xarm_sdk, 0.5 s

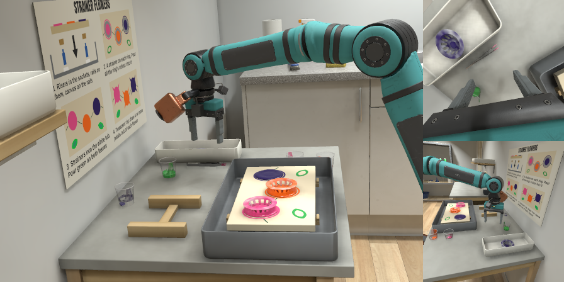R 717 -434 109, 0 0 -100, -88 48 0, 84. Camera 543 1062 550, 10 -95 -29, -99 -8 -8
arm.set_servo_cartesian([716.6, -434.4, 108.8, -179.8, 0.0, -118.7])
arm.set_gripper_position(648)

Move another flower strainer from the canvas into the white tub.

arm.set_servo_cartesian([669.0, -306.5, 111.6, -180.2, 0.5, -110.1])
arm.set_gripper_position(671)
